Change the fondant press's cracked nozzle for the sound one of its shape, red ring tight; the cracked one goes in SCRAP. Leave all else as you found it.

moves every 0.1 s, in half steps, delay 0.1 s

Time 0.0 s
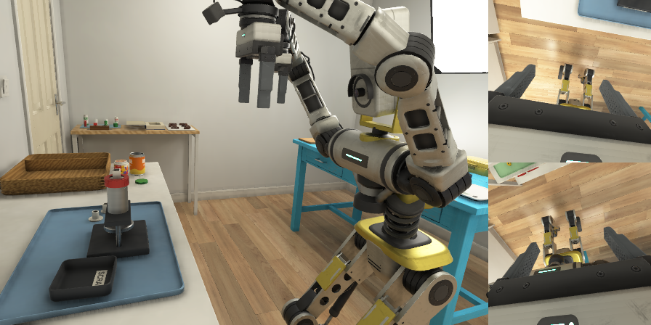C514 R521513484500600500473500596110e545485546 L503510396500600500473500596110e566489389

hold
R500494500 L500494500
R500480500e500482500 L500480500e500482500
R500464500e500464500 L500464500e502464499
R502454499e500456500 L500454500e499456503
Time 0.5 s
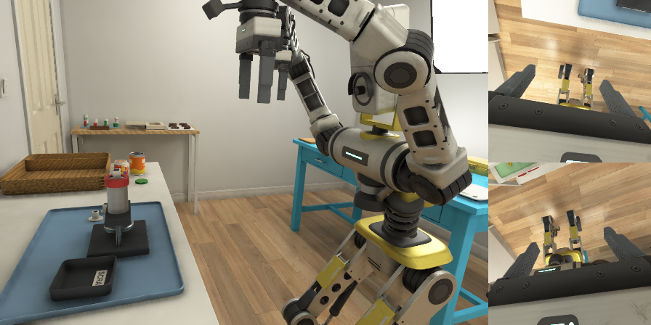C514 R521508484500600500473500596110e545481546 L503506396500600500473500596110e566485389

R500452500e501456497 L500450500e497456510
R500454500e501458497 L500454500e498456507
R500464500e499460503 L500464500e500460494
R500480500e498470505 L500480500e504468486
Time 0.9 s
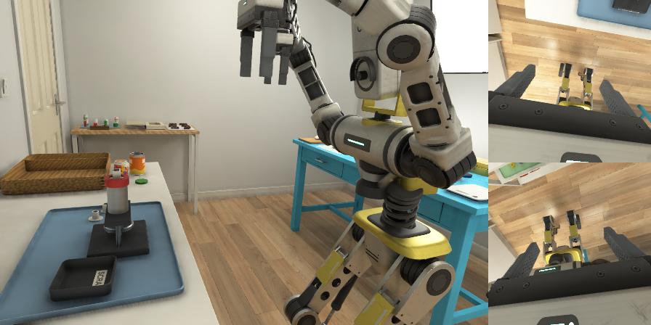C514 R521499484500600500473500596110e546474545 L503497396500600500473500596110e566478391

hold
hold
L500500500
hold
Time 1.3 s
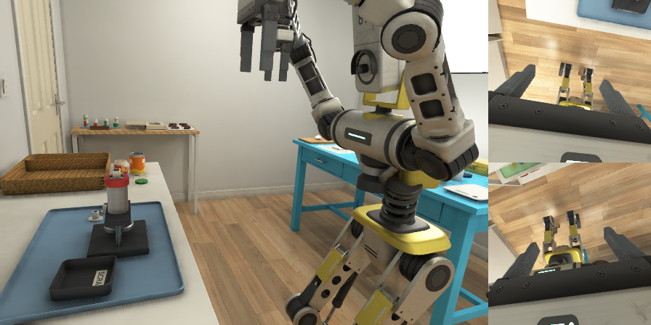C514 R521498484500600500474500596110e545470546 L503495396500600500473500596110e566474389

hold
B504500500
B513500501
B526500503
B538500504
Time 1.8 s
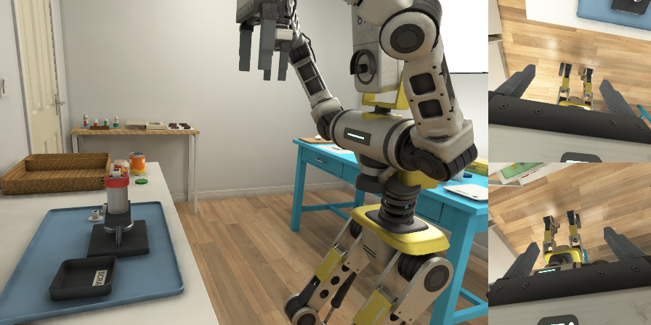C514 R519497483500600500473500596110e543470545 L502495395500600500473500596110e564474388

B548500504
B556500505
B561500505
B562501506
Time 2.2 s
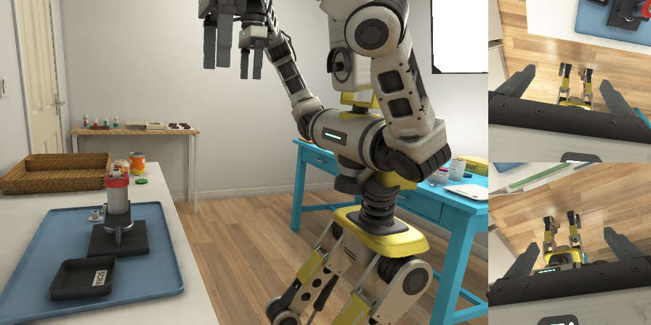C514 R500498477500600500472500596110e523470539 L483495389500600500472500596110e546474382

B561501506
B557500505
B551500504
B542500504
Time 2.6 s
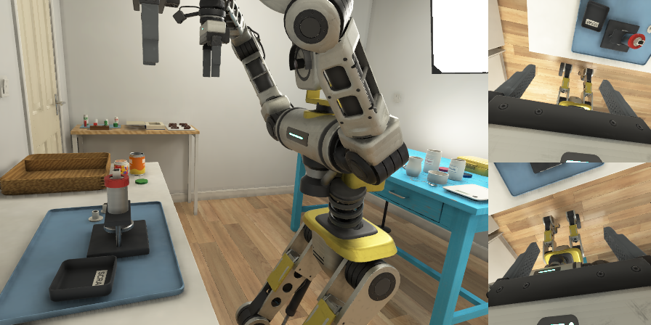C514 R470498466500600500470500595110e490470529 L455495378500600500470500595110e517474372

B532500503
B519500502
hold
hold
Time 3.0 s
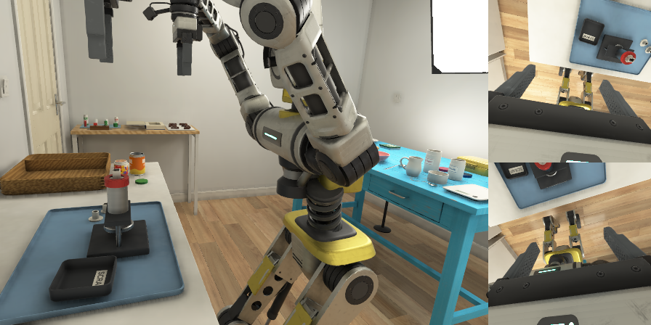C514 R459498462501600500470500595110e481470525 L444495373500600500469500595110e508474369

hold
hold
hold
hold
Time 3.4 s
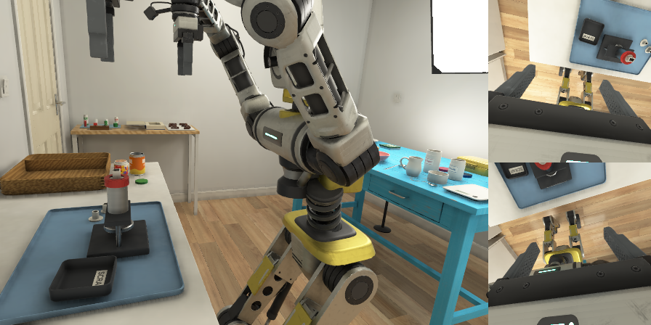C514 R460498462500600500470500595110e481470525 L445495374500600500469500595110e509474369

hold
hold
R493516509500500500460 L494514515500502500466
R484534520500500500460 L488532534500504500500
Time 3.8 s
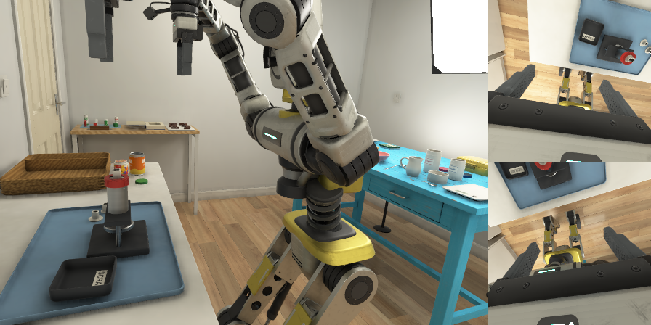C514 R459498462500600500470500595109e481470525 L445495374500600500469500595110e509474369

R472554535500498500460 L479550556500508500500
R463570545500498500472e485536548 L474564571500510500500
R457580553e485542554 L471574582500510500500
R456586556500498500500e483550555 L470578584500510500500
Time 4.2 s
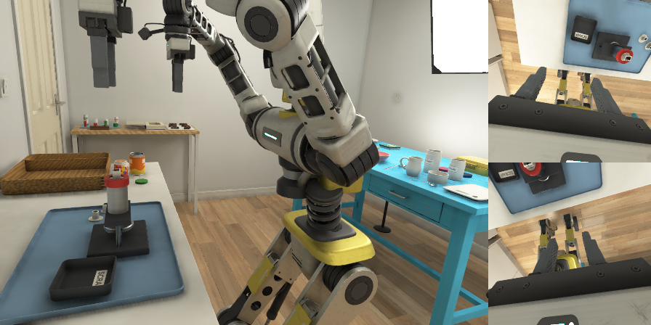C514 R452511470500600500469500595042e478476533 L440507387500600500475500597076e507475370

R456588556e482556553 L469580587500510500500
R456588556500498500500e477568550 L467582588500512500500
R456588556e478570548 L469580587503512501500
R456588556500498500500e489564542 L469580587503510501500
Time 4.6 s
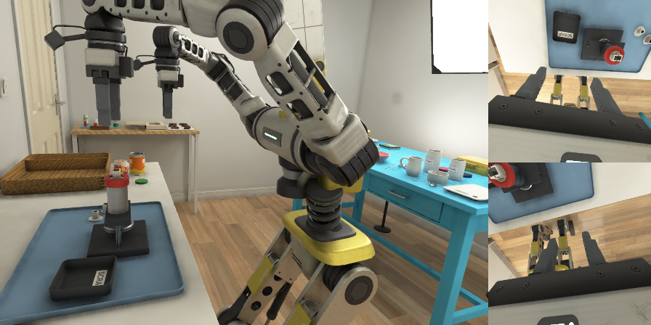C514 R443531483501600500467501595042e474489545 L433525406500600499484501599076e500479376

R457584553e495556535 L468578585500510500500
R461578547501498502500e500548530 L468578585500512500500
R469560538 L470576584501512502500
R478542527 L474572577501510502500e460554550
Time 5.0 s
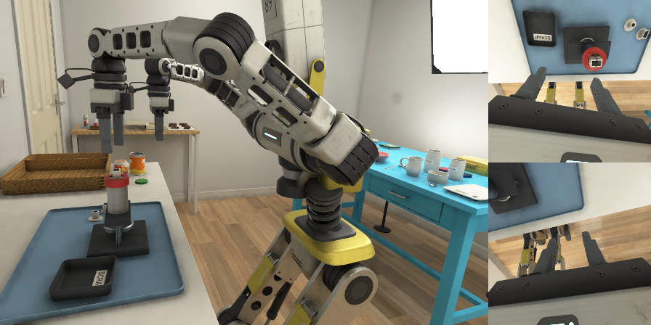C514 R434549494500600500466500594042e472501553 L426543425501600500492500600076e490487387

R488522515 L479556560500508500500e468550543
L485540541500506500500e477540531
L493520522
L498506507
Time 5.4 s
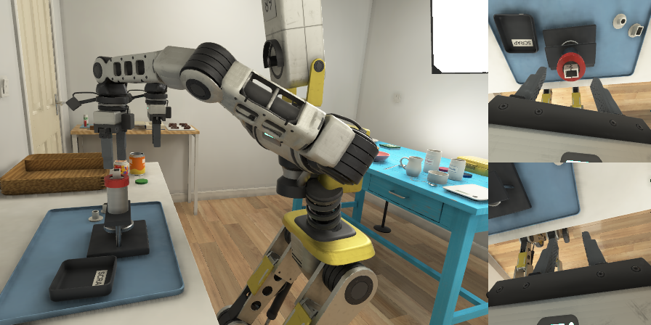C514 R431553496500600500466500594042e472505556 L422554437500600500498500600076e483497397

hold
hold
L499514498500512500500
L499532498500526500500
L502552499500534500500e486528479
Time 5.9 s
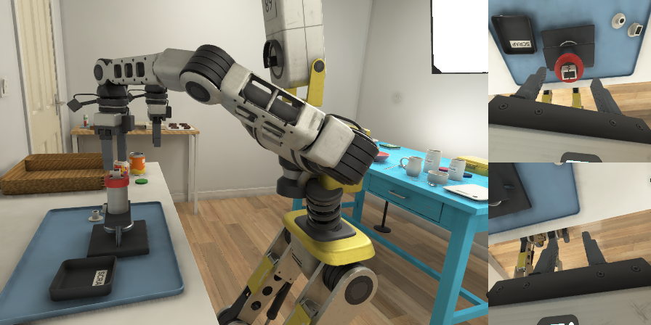C514 R432552496500600500466500594042e472505556 L422556437500600500504500600076e482499397

L502562499500534500500
L500556500500528500500
L500542500500518500500
L500522500500510500500
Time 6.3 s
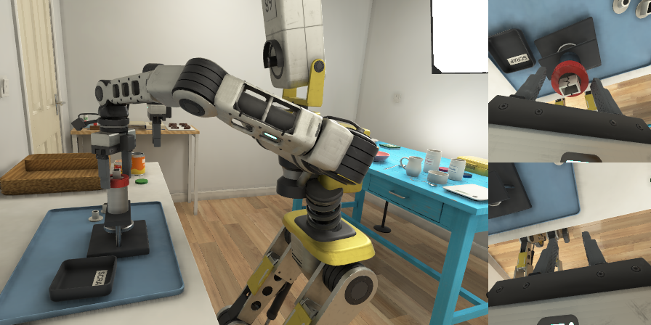C514 R431552496500600500466500594042e472505556 L422567437500600500525500597076e479504394

L500508500
hold
hold
L500500500500500500460
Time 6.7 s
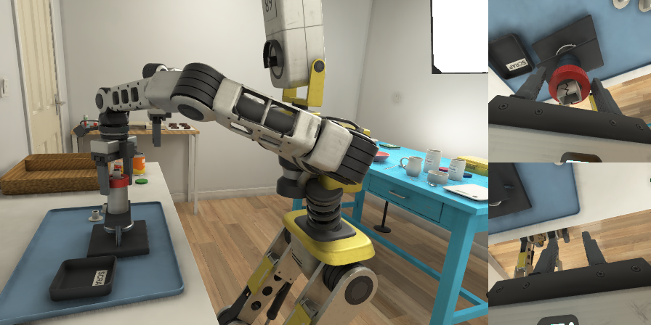C514 R432552496500600500466500594042e472505556 L422570437500600500529500596076e479506394

L500500500500500500460
L500498500500500500460
L500498500500500500490
L500498500500496500490
L500498500500482500490
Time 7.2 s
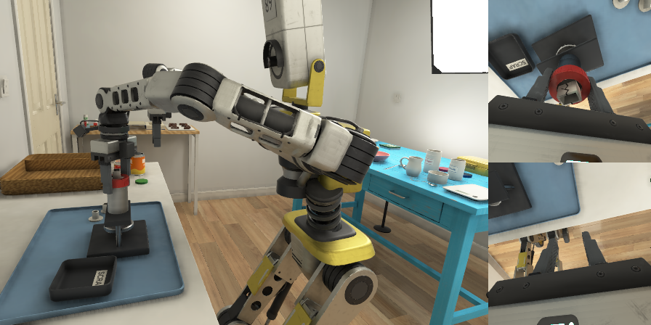C514 R432553496500600500466500594042e472505556 L422570437500600500529500596056e479506394

L500498500500464500500
L500498500500434500500
L500498500500408500500
L500498500500398500500
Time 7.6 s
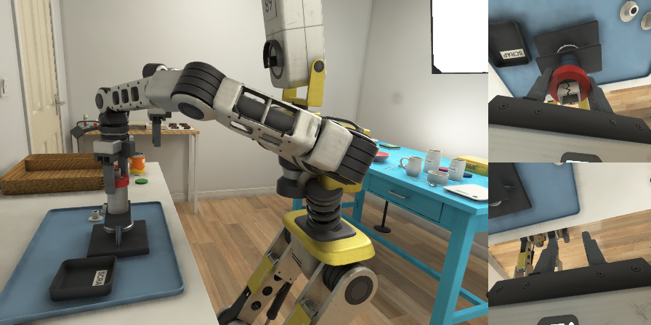C514 R432552496500600500466500594042e472505556 L422570437500600500501500600056e479505394

L500498500500398500500
L500498500500396500500
L500498500500396500500e502498499
L500498500500396500500
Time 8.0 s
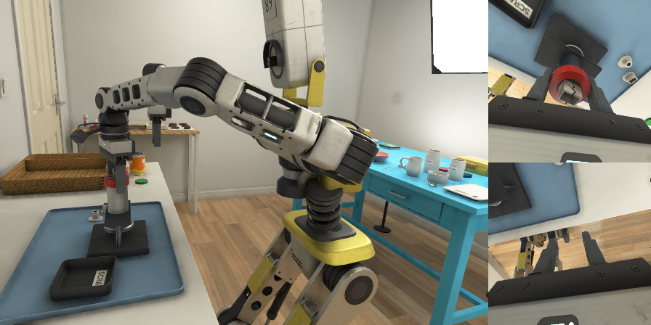C514 R432552496500600500466500594042e472505556 L422570437500600500424500565056e480503395

L500498500500396500500e500500500
L500498500500396500500e499504496
L498498501500396500500
L498498501500396500500e500500500
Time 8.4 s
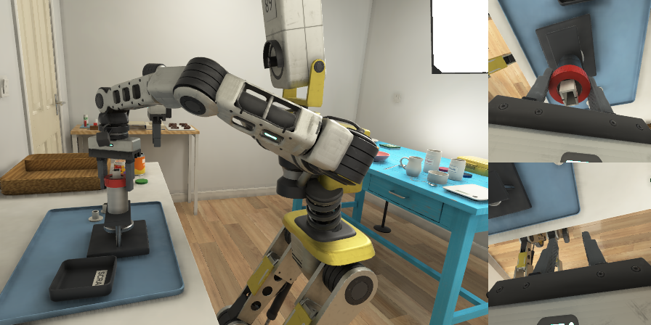C514 R432553496500600500466500594042e472505556 L422570437500600500400500502056e480504395

L498498501500396500500
L498498501500396500500e500500500
L498498501500396500500
L498498501500396500500e500500500
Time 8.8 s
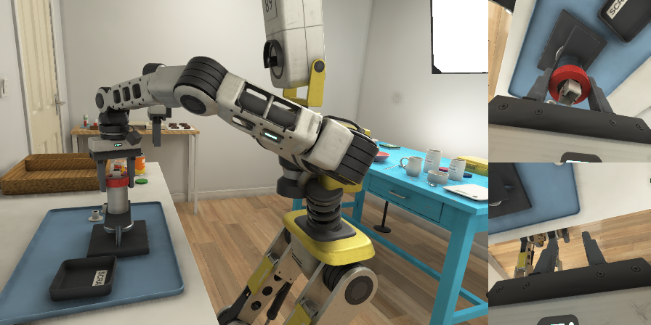C514 R432552496500600500466500594042e472505555 L422570437500600500428500431056e480503395

L498498501500396500500e499504498
L498498501500396500500
L498498501500396500500e500502500
L498498501500396500500
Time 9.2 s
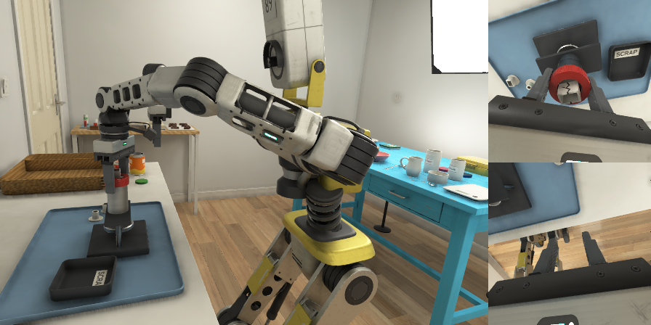C514 R432553496500600500466500594042e472505556 L423570437500600500507500400056e480503395

L497498499500396500500e500500500
L497498499500396500500
L497498499500396500500e500498500
L497498499500396500500e499504496
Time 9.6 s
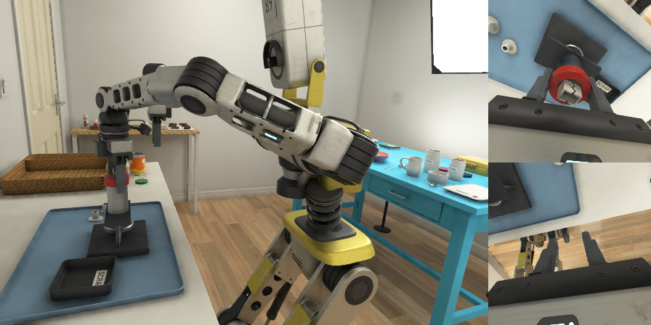C514 R432552496500600500466500594042e472505556 L422570437500600500569500427056e480503395

L497498499500396500500
L499498498500396500500e498500501
L499498498500396500500
L499498498500396500500
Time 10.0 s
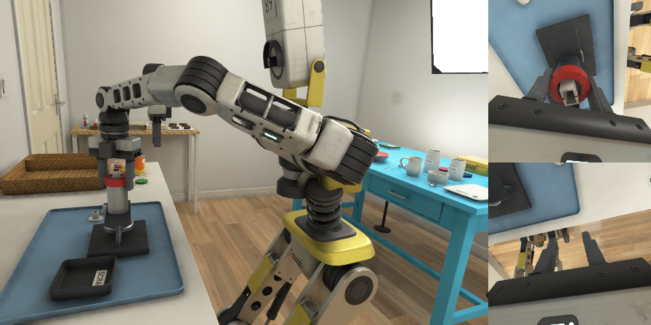C514 R432552496500600500466500594042e472505556 L422569437500600500600500497056e480503395

L499498498500404500500
L499498498500440500500
L499498498500478500500
hold
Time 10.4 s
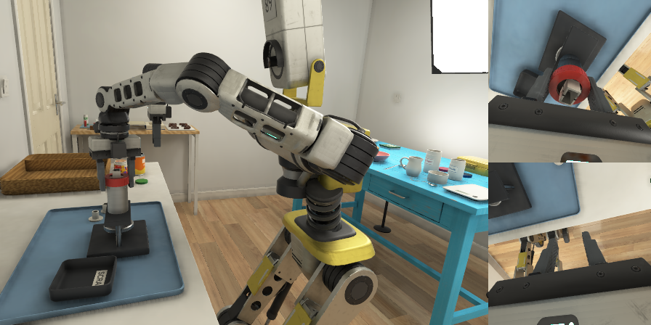C514 R432553496500600500466500594042e472505556 L422569437500600500582500558056e481501397

hold
L499498498500500500510
hold
hold
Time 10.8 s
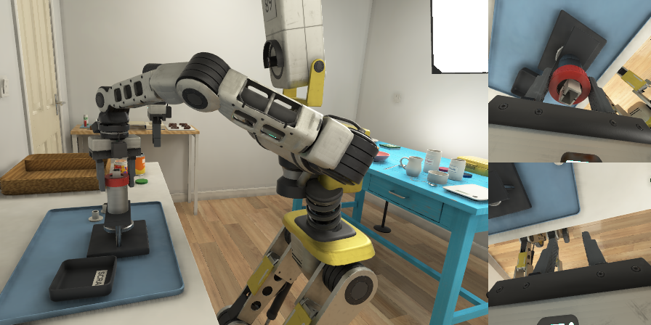C514 R432552496500600500466500594042e472505556 L422569437500600500581500559066e481501397

hold
L501502502500508500500
L501502502500546500500
L500500500500588500500
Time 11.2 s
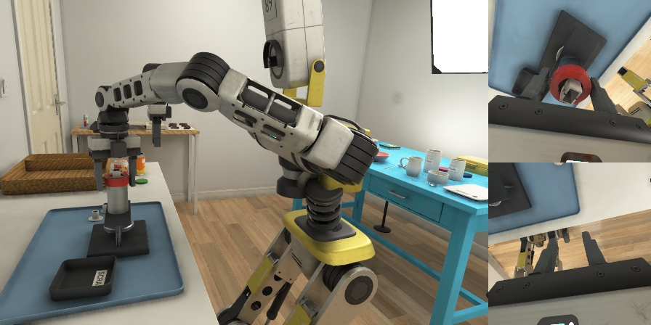C514 R432552496500600500466500594042e472505556 L422569437500600500582500557066e481501397

L500500500500606500500
L500500500500610500500
L500500500500610500500
L500500500500610500500
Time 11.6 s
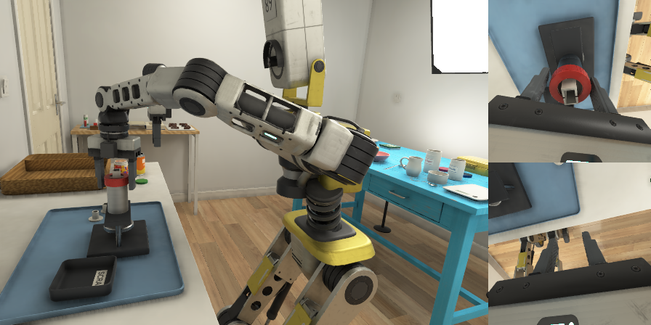C514 R432552496500600500466500594042e472505556 L422569437500600500599500488066e480504394

L500500500500610500500
L500500500498608501500
L500500500500608500500
L502500499500610500500
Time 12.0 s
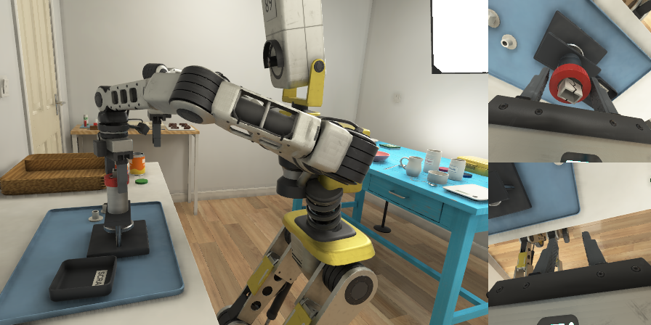C514 R432552496500600500466500594042e472505556 L422569437500600500558500419066e478507392

L500500500500610500500
L501500502500610500500
L501500502500610500500
L500500500500610500500
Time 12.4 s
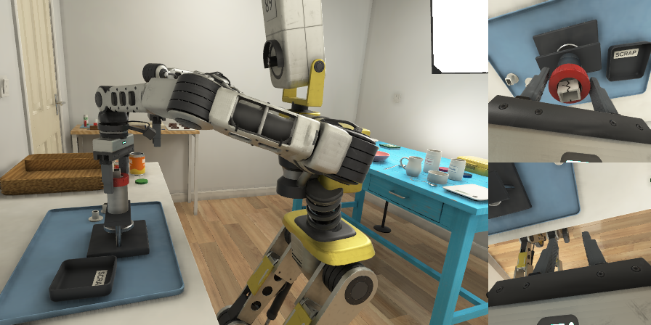C514 R432552496500600500466500594042e472505556 L422569437500600500479500402066e478510391

L500500500500610500500
L500500500500610500500
L500500500500610500500
L500500500500602500500
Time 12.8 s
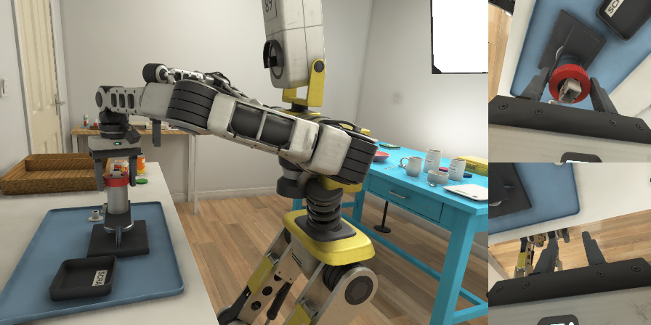C514 R432552496500600500466500594042e472505556 L422569437500600500414500450066e477513390

L500500500500562500500
L500502500500522500500
hold
L500500500
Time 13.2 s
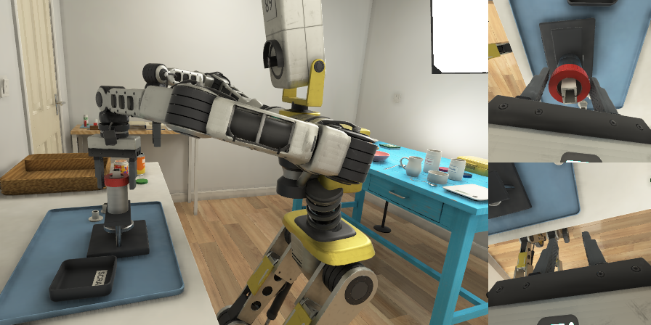C514 R432552496500600500466500594042e472505556 L422569437500600500400500496066e477514390

L500500500500498500460
L500500500500500500460
L500500500500500500460
L499500498500500500490
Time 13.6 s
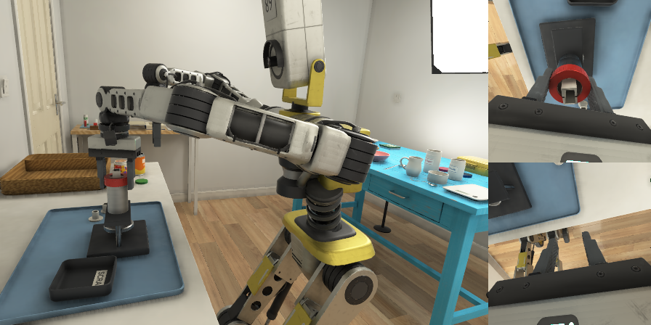C514 R432552496500600500466500594042e472505556 L422569437500600500400500496056e477514390

L499500498500492500490
L500500500500454500490e504490501
L500498500500414500500
L500498500500396500500
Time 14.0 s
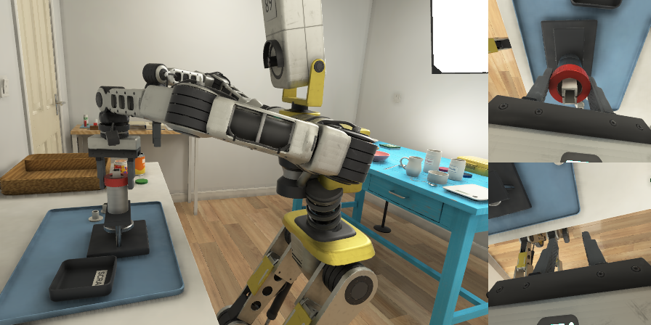C514 R432553496500600500466500594042e472505556 L422569437500600500404500473057e477513390

L500498500500394500500
L500498500500392500500
L500498500500392500500
L500498500500392500500
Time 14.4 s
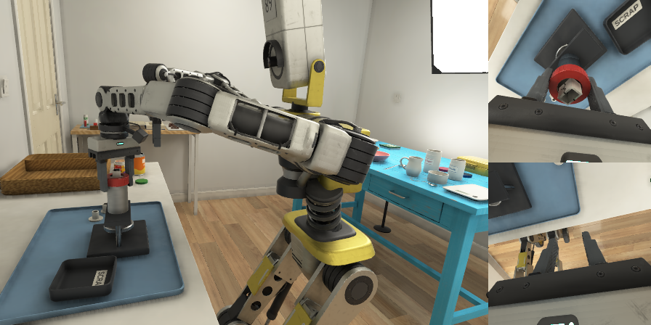C514 R432552496500600500466500594042e472505556 L422569437500600500444500417057e477511391

L500498500500392500500
L500498500500392500500e505484507
L500498500500392500500
L500498500500392500500
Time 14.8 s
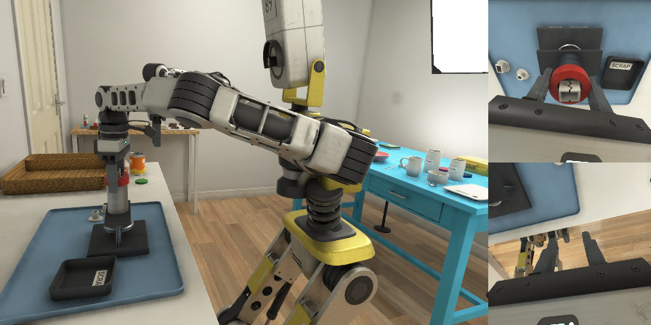C514 R432552496500600500466500594042e472505555 L422569437500600500532500405057e478508392

L500498500500392500500
L500498500500394500500
L500498500500394500500
L500498500500392500500
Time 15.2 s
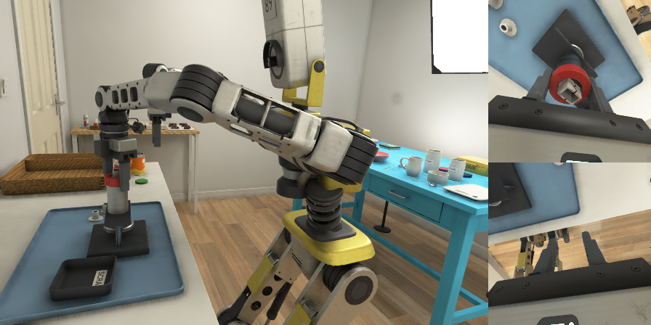C514 R432552496500600500466500594042e472505556 L422569437500600500586500449057e479506393

L500498500500392500500
L500498500500392500500
L498498501500400500500e507484514
L498498501500438500500
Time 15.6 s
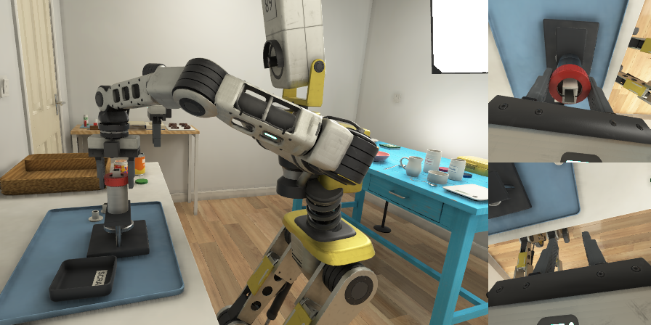C514 R432552496500600500466500594042e472505556 L422569437500600500596500528057e480504394

L498500501500478500500
L498500501500496500500
hold
L498500501500500500510
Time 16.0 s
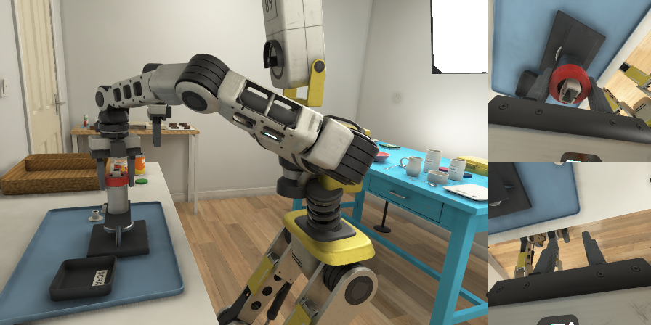C514 R432552496500600500466500594042e472505556 L422569437500600500585500553057e480502396

hold
L500500500
hold
L502500499500508500500
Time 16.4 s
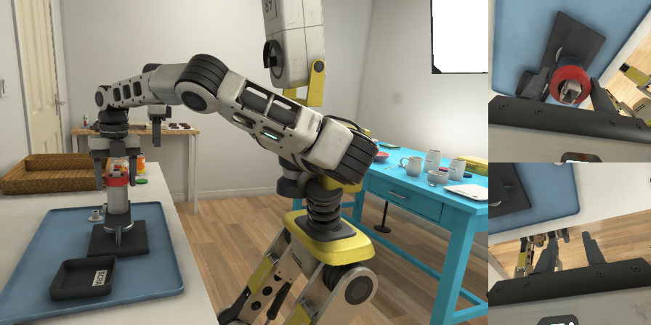C514 R432553496500600500466500594042e472505556 L422569437500600500584500554067e480502396

L500500500500546500500
L500500500500588500500
L500500500500606500500
L500500500500610500500
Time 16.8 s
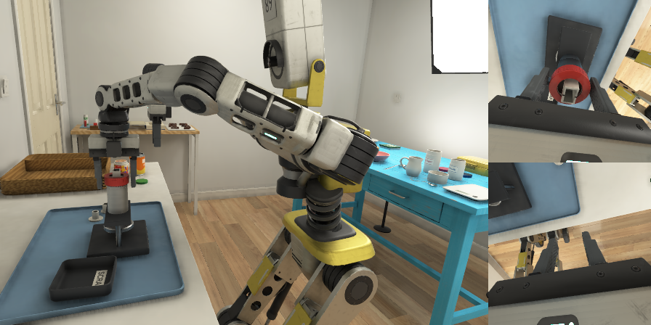C514 R432552496500600500466500594042e472505556 L422569437500600500599500512067e480504394

L500500500500610500500
L500500500500608500500
L500500500500608500500
L500500500500610500500
